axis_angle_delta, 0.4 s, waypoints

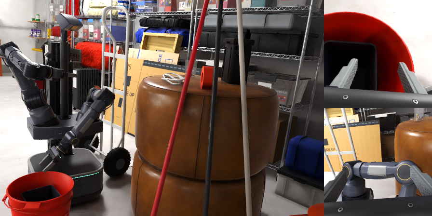R 352 -71 944, -37 92 -13, 93 37 -3, 110. L 358 -216 409, -3 -71 -70, -99 -5 10, 70. Camera 1950 -503 1163, -81 54 -23, 54 84 8

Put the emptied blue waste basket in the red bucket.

done
